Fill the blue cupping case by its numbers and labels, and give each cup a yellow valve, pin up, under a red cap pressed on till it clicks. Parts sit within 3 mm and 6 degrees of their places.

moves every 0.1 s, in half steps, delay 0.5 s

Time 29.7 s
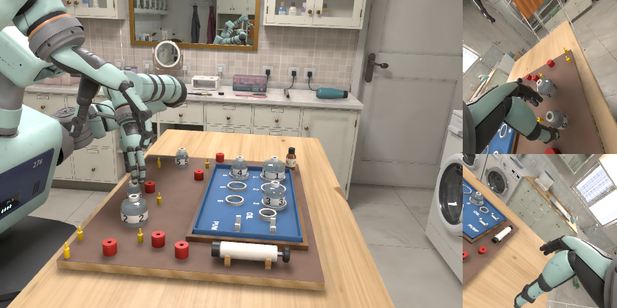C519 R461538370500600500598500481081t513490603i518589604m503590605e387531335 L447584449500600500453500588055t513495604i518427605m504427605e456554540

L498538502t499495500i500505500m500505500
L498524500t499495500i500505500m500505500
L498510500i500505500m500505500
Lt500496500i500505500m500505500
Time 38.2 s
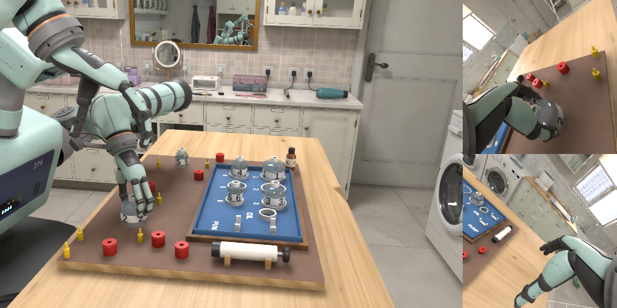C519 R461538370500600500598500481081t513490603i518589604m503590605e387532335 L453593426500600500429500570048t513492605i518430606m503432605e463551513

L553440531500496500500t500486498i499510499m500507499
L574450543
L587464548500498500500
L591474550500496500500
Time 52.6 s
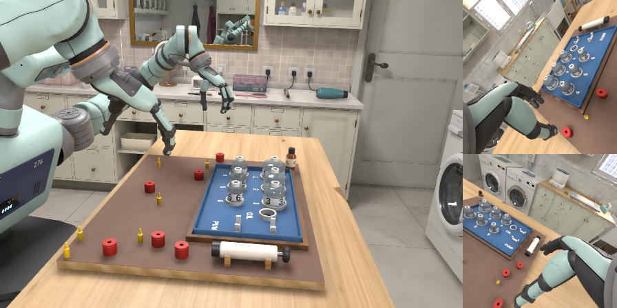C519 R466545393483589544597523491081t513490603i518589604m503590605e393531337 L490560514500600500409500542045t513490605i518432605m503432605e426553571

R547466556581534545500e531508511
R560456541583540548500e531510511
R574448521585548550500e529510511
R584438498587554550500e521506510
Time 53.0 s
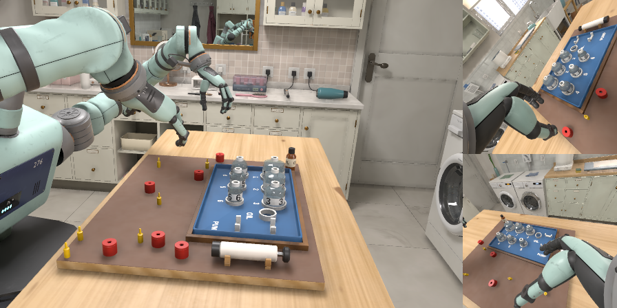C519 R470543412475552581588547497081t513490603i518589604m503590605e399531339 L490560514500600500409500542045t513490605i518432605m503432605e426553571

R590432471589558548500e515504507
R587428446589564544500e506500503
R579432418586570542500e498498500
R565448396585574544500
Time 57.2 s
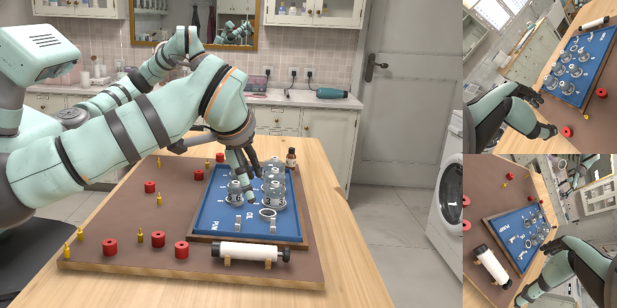C519 R510565394537593496509500600081t513490603i518589604m503590605e430551355 L490560514500600500409500542045t513490605i518432605m503432605e425553571

Rt500513500i500488500m500488500
Rt500511500i500490500m500488500
Rt500511500i500489500m500488500
Ri500496500m500497500
Rt500501500i500501500m500499500
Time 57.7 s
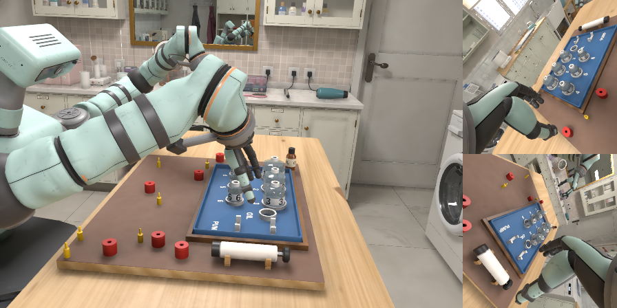C519 R510565394537593496509500600071t513498605i518580606m503581605e430551355 L490560514500600500409500542045t513490605i518432605m503432605e425553571

Rt500503500i500497500m500497500
Rt500513498i500490499m500494499
Rt500499500i500500499m500499500
Rt500499500i500499500m500499500
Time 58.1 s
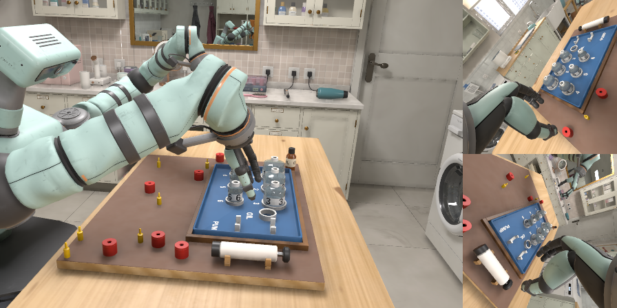C519 R510565394537593496509500600046t513510605i518569606m504568605e430551355 L490560514500600500409500542045t513490605i518432605m503432605e425553571

R498502498i500502500
R498512498
R496528498
R496550498
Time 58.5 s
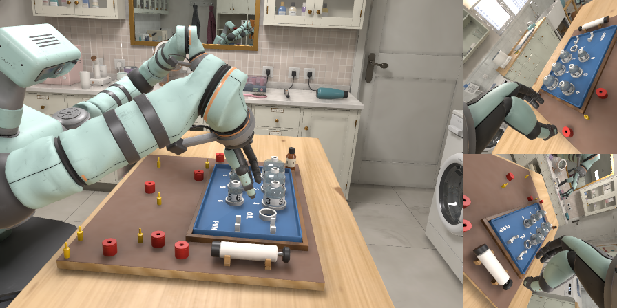C519 R510565394537593496509500600035t513517604i518564605m504565605e430551355 L490560514500600500409500542045t513490605i518432605m503432605e425553571

R498568498
R500574498
R498570498
R496550498
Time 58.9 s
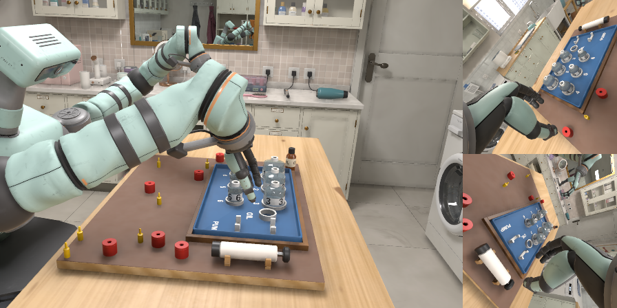C519 R510568394537593496509500600040t513513604i518566605m504565605e430553353 L490560514500600500409500542045t513490605i518432605m503432605e425553571

R496532498
R498532498
R498536500e500516498
R498528500
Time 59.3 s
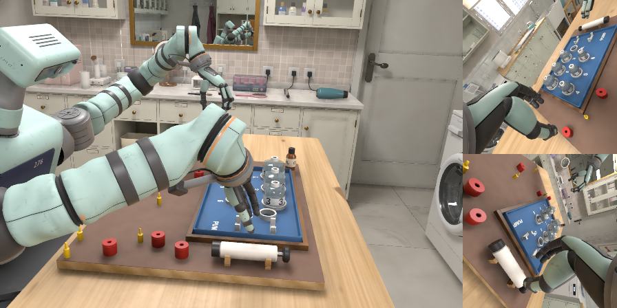C519 R511584394537593496509500600040t513513604i518566605m504565605e429562348 L490560514500600500409500542045t513490605i518432605m503432605e425553571

R496518498
R496508498
hold
hold
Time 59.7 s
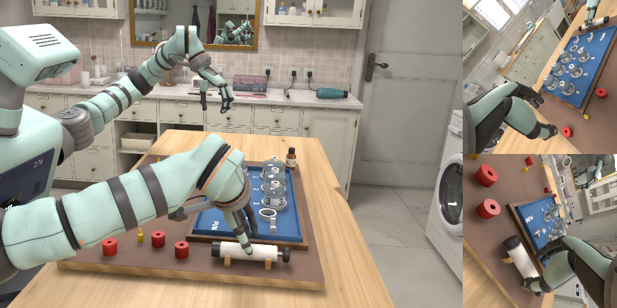C519 R511593394537593496509500600040t513513604i518566605m504565605e428566347 L490560514500600500409500542045t513490605i518432605m503432605e425553571

hold
hold
R498496500
hold
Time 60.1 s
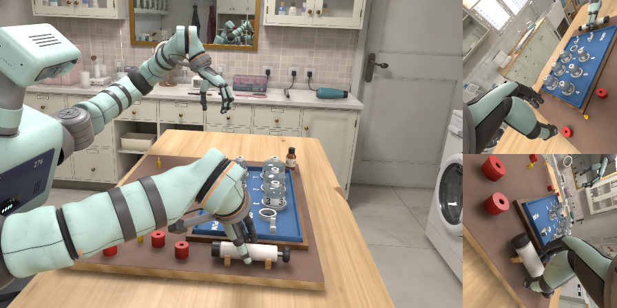C519 R510596394537593496509500600040t513513604i518566605m504565605e428567346 L490560514500600500409500542045t513490605i518432605m503432605e425553571

R498496500
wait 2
Rt500504500i500496500m500496500
Rt500505500i500495500m500495500
Rt500505500m500495500
Rt500505500i500496500m500495500
Rt500504500i500496500m500495500
Rt500504500i500496500m500495500
Rt500504500i500496500m500499500
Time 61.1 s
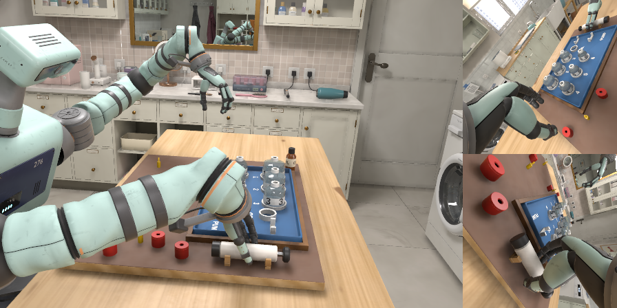C519 R511595394537593496509500600035t513515605i518563605m504562605e428567346 L490560514500600500409500542045t513490605i518432605m503432605e425553571

Rt500501500i500501500
Rt500508498i500496499m500497499
Rt501515496i500491498m500494498
R498494500t501519494i500488497m500492497
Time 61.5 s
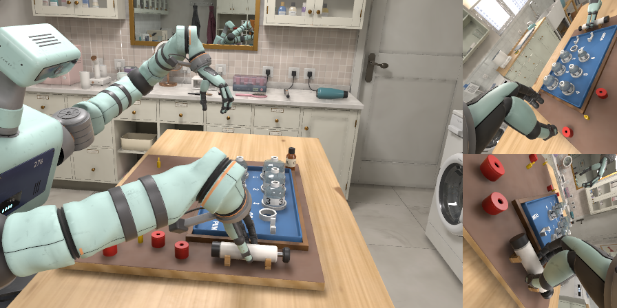C519 R511595394537593496509500600025t513520605i518558605m504557606e428567346 L490560514500600500409500542045t513490605i518432605m503432605e425553571

R498480500
R496462502t501518494i499488496m500492497
R497448506
R500444518
R506460548
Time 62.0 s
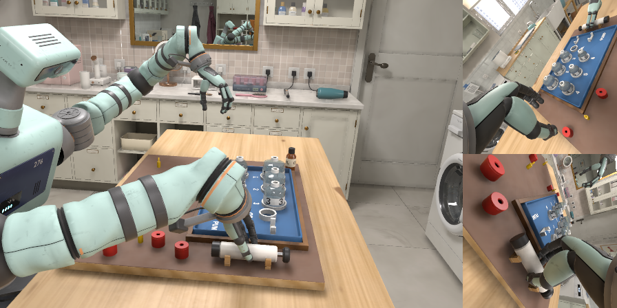C519 R511595394537593496509500600023t513522604i518557605m503557605e428567346 L490560514500600500409500542045t513490605i518432605m503432605e425553571

R513482575
R516498587
R512508581e529498552
R507512558
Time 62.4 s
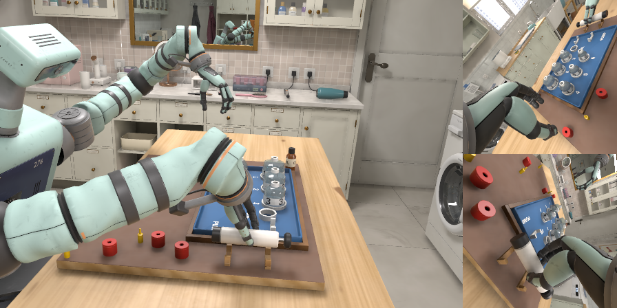C519 R511586396537593496509500600022t513522604i518557605m503557605e430563349 L490560514500600500409500542045t513490605i518432605m503432605e425552571

R503510532
hold
R496500500
R496498498
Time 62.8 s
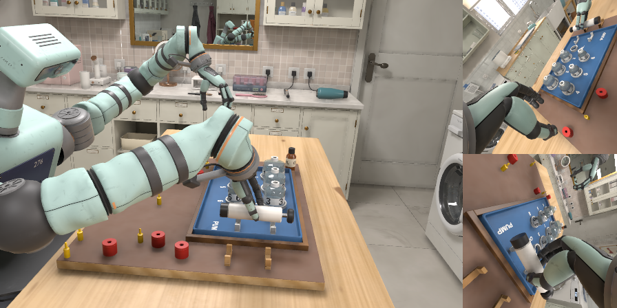C519 R515585414536593496509501600022t513522604i517556605m503556605e436561360 L490560514500600500409500542045t513490605i518432605m503432605e425553571

hold
R496498500
R498508500502498498500
R498516498502496498500
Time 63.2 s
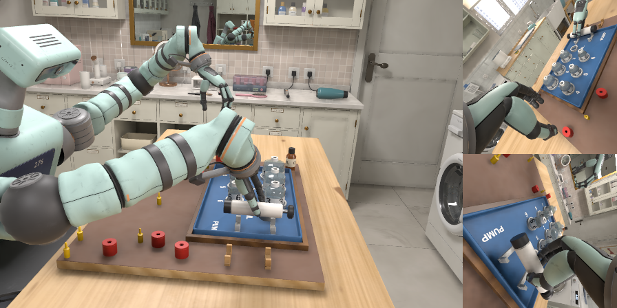C519 R515587418537593496509500600022t513522604i517556605m503556605e437561362 L490560514500600500409500542045t513490605i518432605m503432605e425553571

R498520496 L498496498
R496520498
R496516500
R496510498
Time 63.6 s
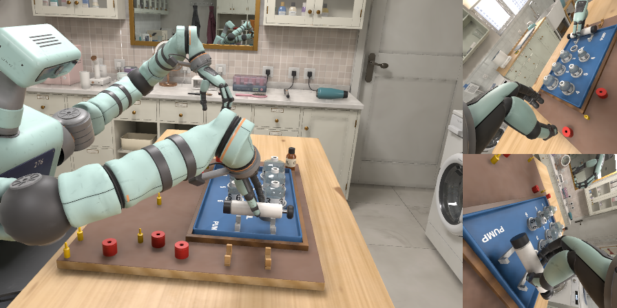C519 R515588418537593497508500600022t513522604i517556605m503556605e437562362 L490560514500600500409500542045t513490605i518432605m503432605e425553571

hold
R498498498
hold
hold
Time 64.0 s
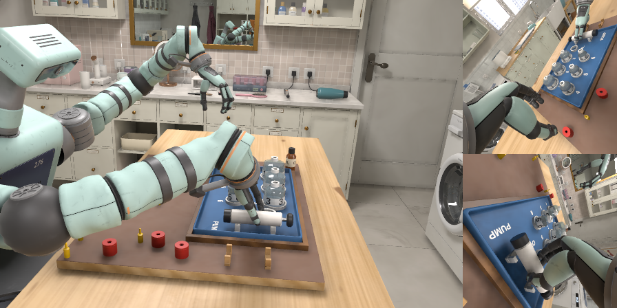C519 R515593418538593498507500600022t513522604i517556605m503556605e437565361 L490560514500600500409500542045t513490605i518432605m503432605e425553571

R496498498t501512497i500493498m500495499 L512500497500498500500t500498500i500502500m500503500
Rt500503500i500498500m500499500 L529504493500494500500t500495500i500503500m500501500
Rt500499500i500501500m500501500 L553512489500492500500t500498500i500502500m500502500
Rt500499500i500501500m500501500 L575518487500490498500t500496500i500502500
R498496498t500499500i500502500m500502500 L589520484502490498500t499500500i500499500
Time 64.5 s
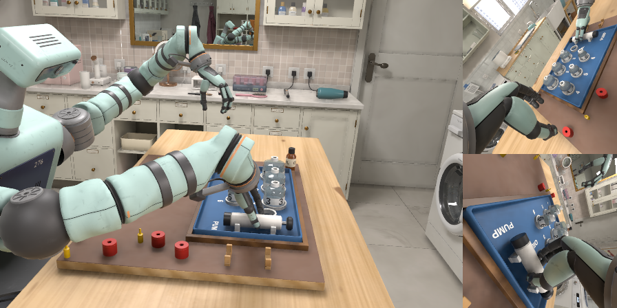C519 R516594418538593498507500600022t513522604i517556605m503556605e437566361 L490560514500600500409500542045t513490605i518432605m503432605e425553571

R498490498t500498500i500502500m500503500 L593522483502488498500
R498480498t500496500i500504500m500504500 L593522483500488498500t500501500i500499500
R494468499500502500500i500503500 L591520485500488498500t500501500
R487456489500510502500m500503500 L591522485502488498500
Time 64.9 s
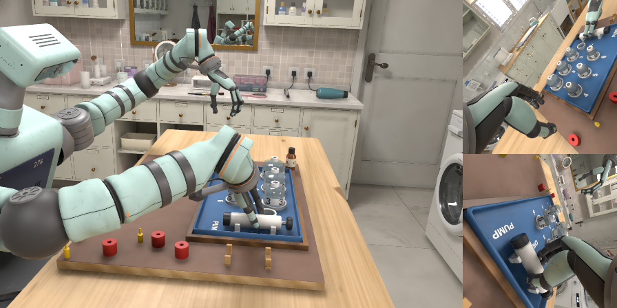C519 R515594418538593498507500600026t513520604i518558605m503558605e437566361 L502563512499600499407500537040t513486605i518435605m503434605e434555566

R478450476504520504500i500501500 L589526484502488496500
R466454461507528505500 L583532484502488496500
R457460450507532507500i500501500e461468451 L573538487502488498500
R453466446507532507500e455472448 L549534489502492498500
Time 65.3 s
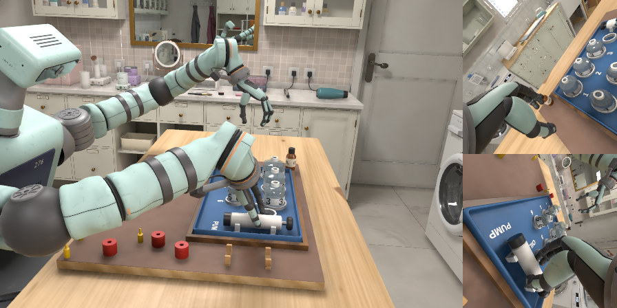C519 R515590418537593497508500600032t513517604i518562605m503562605e437564361 L523568509499600499404499529040t513486605i518434605m503434605e448558555

R453470444507532507500e451474450 L524526494502494496500
R453472444507532507500e452480454 L508514499
R453472446507532507500
R453476444507534509500 L496498500
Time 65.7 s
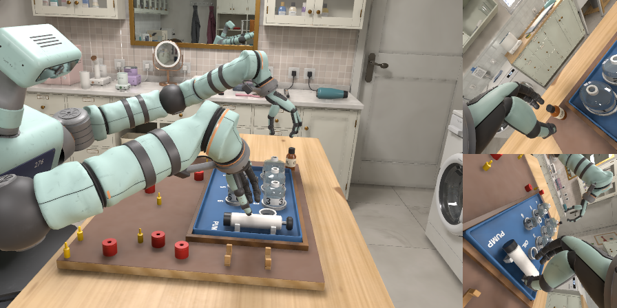C519 R509581410533594494527497596035t513516604i518563605m503563605e430557352 L542576506498600500402499520040t513487605i518434605m503434605e458561540

R453478444507534509500
R453476444507532507500
R453476444507532507500
R453474444507532507500
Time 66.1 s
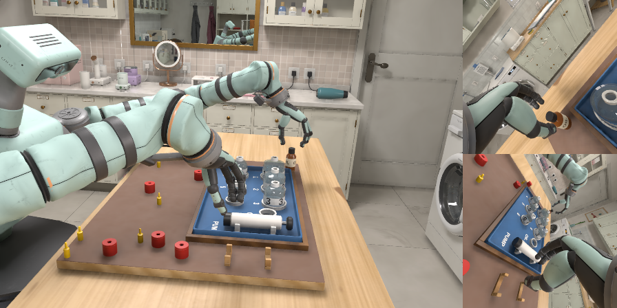C519 R500576400527596492548494588035t513516604i518563605m503563605e421552343 L546580506500600500402500518040t513487605i518434605m503434605e459563538

R453474444507534507500
R453476444507534507500
R455476444507532509500
R455476444507532509500
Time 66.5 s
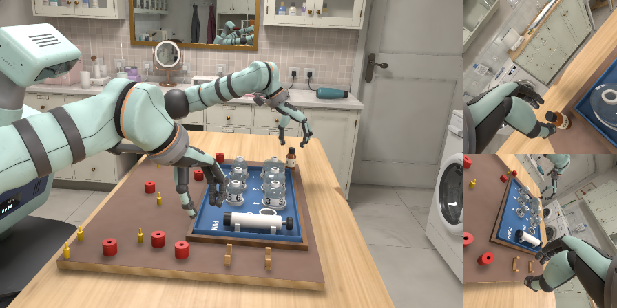C519 R490571387520598491569493572035t513516604i518563605m503563605e409549335 L546580506500600500402500518040t513487605i518434605m503434605e459563538

R453476444507532507500
R453476444507534507500
R453476444507534507500
R455478446505532508500
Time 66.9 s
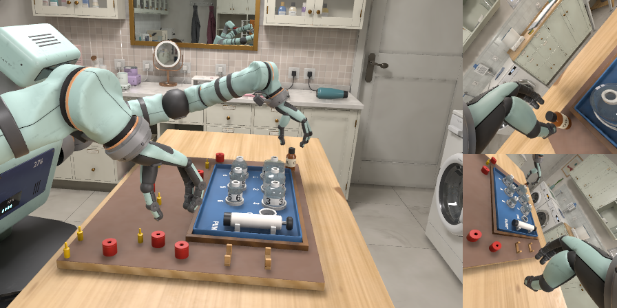C519 R479567375512599493585493552035t513516604i518563605m503563605e396547329 L546580506500600500402500518040t513487605i518434605m503434605e459563538

R457484450505530508500
R466490463505522506500
R478496476502514504500
R489498489
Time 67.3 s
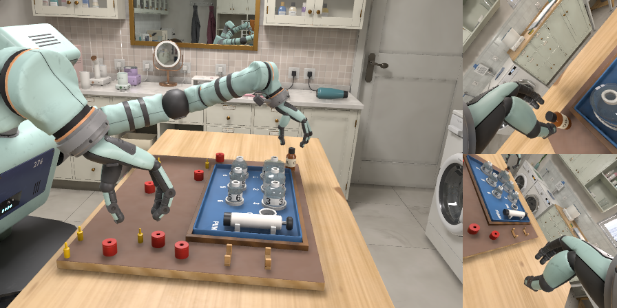C519 R469562362505600496596496528035t513516604i518563605m503563605e385547326 L546580506500600500402500518040t513487605i518434605m503434605e459563538

hold
hold
hold
hold
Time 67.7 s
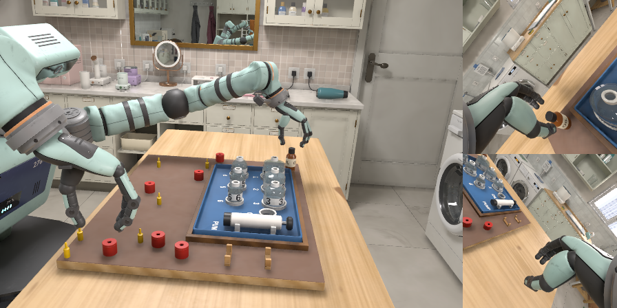C519 R461560352500600500600500508035t513516604i518563605m503563605e376548324 L546580506500600500402500518040t513487605i518434605m503434605e459563538

hold
R498496502
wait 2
L496532500t500497500i500503500m500503500
L496562500t500495500i500505500m500505500
L498554502t500495500i500505500
L498532502t500495500i500505500m500505500
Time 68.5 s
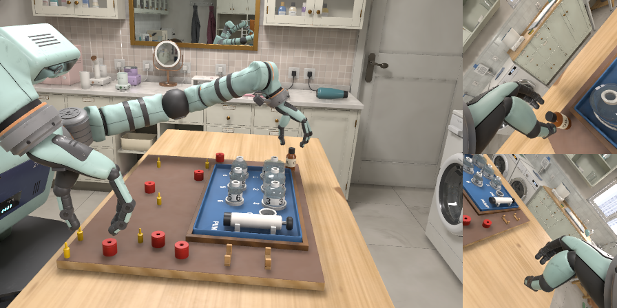C519 R460560352500600500600500507035t513516604i518563605m503563605e376548324 L546580506500600500402500518040t513487605i518434605m503434605e459563538

L496512500t500495500i500505500m500505500
L496500500t500495500i500505500m500505500
Lt500495500i500505500m500505500
L498494500t500500499i500501500m500505500
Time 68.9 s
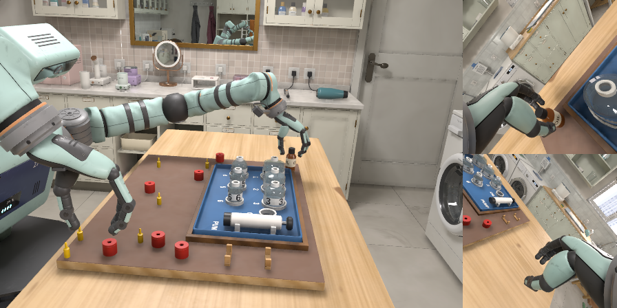C519 R461560352500600500600500507035t513516604i518563605m503563605e376548324 L546590506500600500402500518032t513483605i518438605m503438605e459568541

L498480500t500497499i500502499m501500500
L496462496t501491497i500505498m500501499
L490440481500502500500t501485497i499508498m500502499e508468475
L484424463500504500500t501484496i499509498m500504498
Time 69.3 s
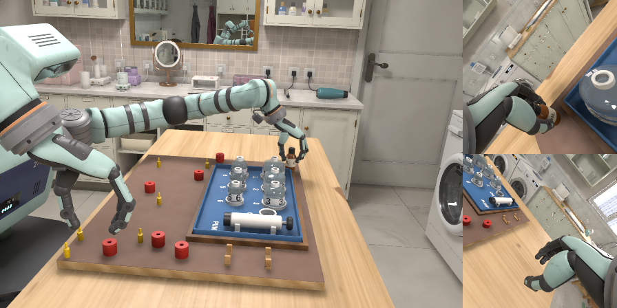C519 R460560352500600500600500507035t513516604i518563605m503563605e376548324 L546592506500600500402500518024t513479605i518443606m503443605e459569542

L478428440t501486497
L472446420500502500500i500510497
L469464410500504500500
L467476407
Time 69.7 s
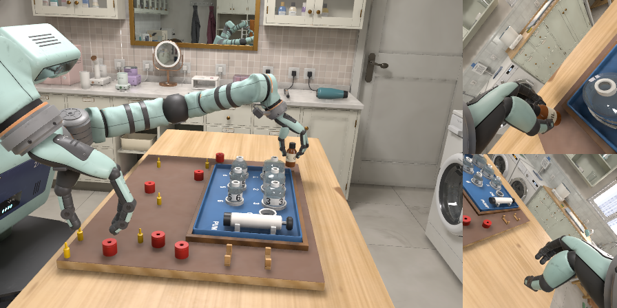C519 R461560352500600500600500507035t513516604i518563605m503563605e376548324 L545585504500600500402500518022t513478604i518443605m503444605e459565539

L467484405498504500500
L467488403
L467488403500502500500
L467488405500504500500
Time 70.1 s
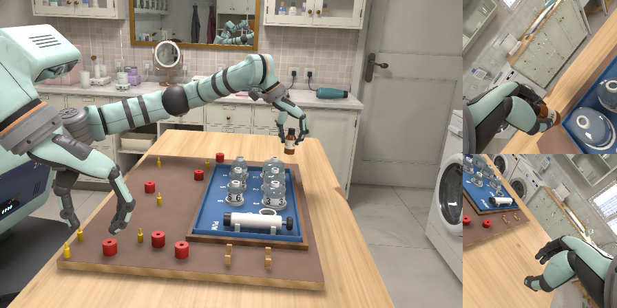C519 R460560352500600500600500507035t513516604i518563605m503563605e376548324 L540573487500600500402500521021t512478604i518444605m503444605e461558531

L467490405
L467494405498504500500
L467506407
L467520411500504500500e497500442
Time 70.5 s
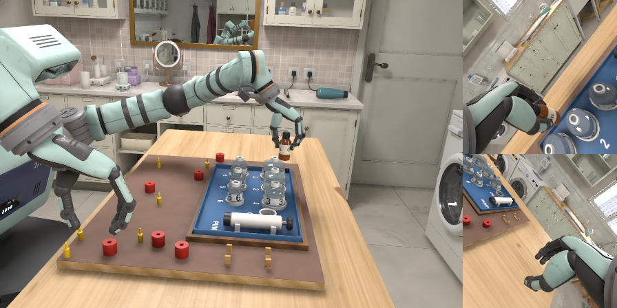C519 R460560352500600500600500507035t513516604i518563605m503563605e376548324 L534571468500600500403500523021t512478605i518444605m503444605e463557524

L473544428
L481560450498502498500
L489556473498502500500
L495540492
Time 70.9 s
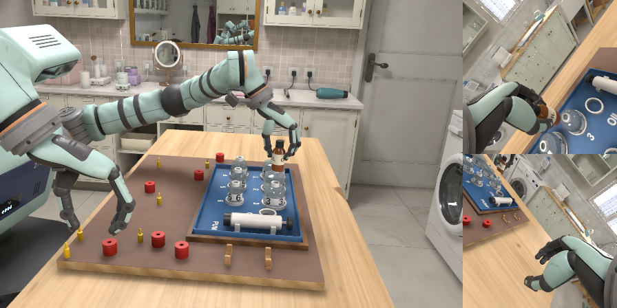C519 R460560351500600500600500507035t513516604i518563605m503563605e376548324 L527571444500600500403500525021t512478605i518444605m503444605e464554507

L496520502
L496502502
hold
Lt503486496i499509498
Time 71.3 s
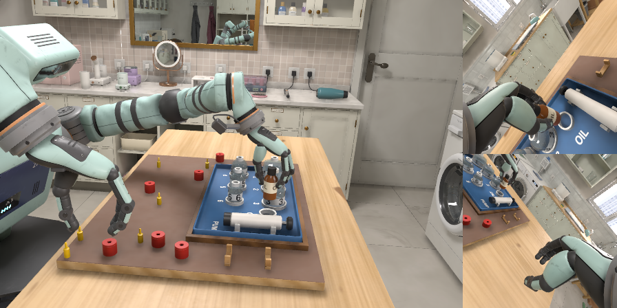C519 R460560351500600500600500507035t513516604i518563605m503563605e376548324 L523581432500600500404500527021t512478605i518444605m503444605e464556502

hold
hold
L498496504
L499496506
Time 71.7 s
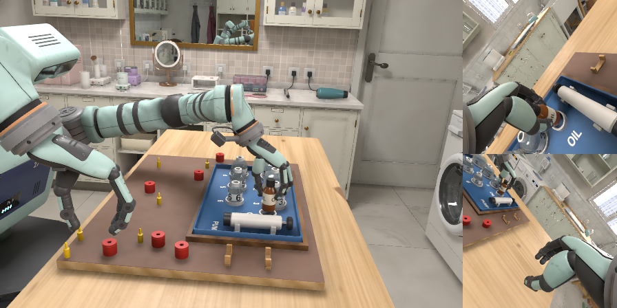C519 R460560351500600500600500507035t513516604i518563605m503563605e376548324 L523585431500600500404500527021t512478605i518444605m503444605e465559502

hold
hold
hold
L494504503500500496500
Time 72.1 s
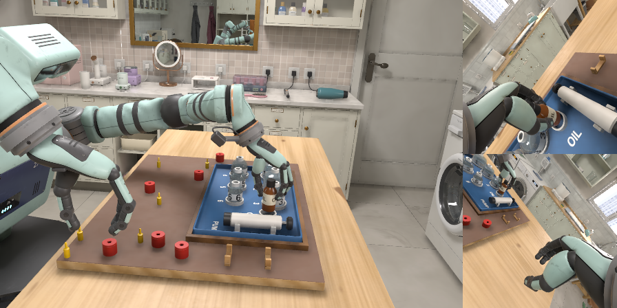C519 R460560351500600500600500507035t513516604i518563605m503563605e376548324 L523585431500600500404500527021t514477604i518443605m503444605e465559502

L492512503499500494500
L494514505500500496500t500487496
L496514502
L498512502
L498508502
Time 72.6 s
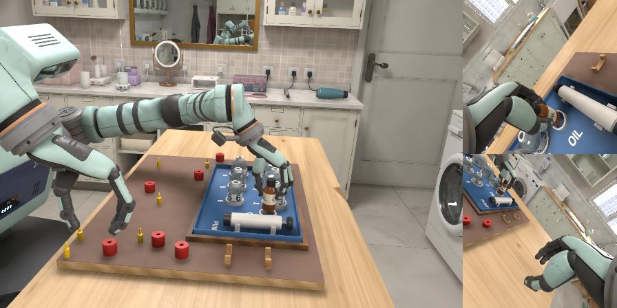C519 R460560351500600500600500507035t513516604i518563605m503563605e376548324 L523585431500600500404500527021t514477604i518443605m503444605e465560503

hold
hold
hold
L496498504t501493499i500505499m500502500
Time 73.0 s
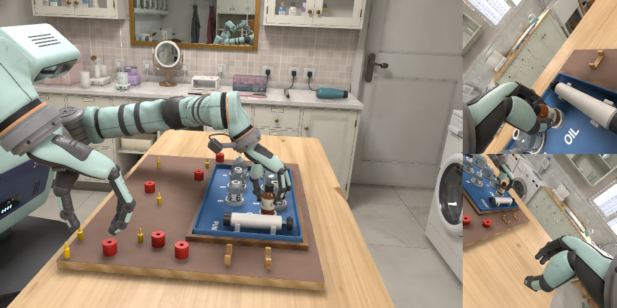C519 R460560351500600500600500507035t513516604i518563605m503563605e376548324 L522589431503600500404503527021t513478604i518443605m503444605e466562504

L498500504t501500500i500501500m500501500
L498498502t500501500i500499500m500499500
Lt500501500i500498500m500498500
L498496502t500502500i500498500m500497500
L498490502t500503500i500497500m500497500
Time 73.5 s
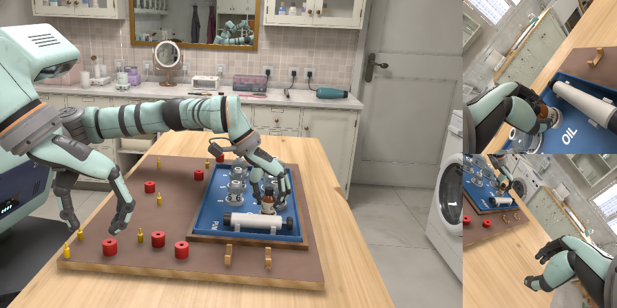C519 R460560351500600500600500507035t513516604i518563605m503563605e376548324 L522590432502600500404502527022t513478604i518443606m503444605e466562504

L496476502t500505500i500495500m500496500
L496460502t500504500
L492438505i500498500
L482426506500502500500m500499500
L455442514500504500500m500499500
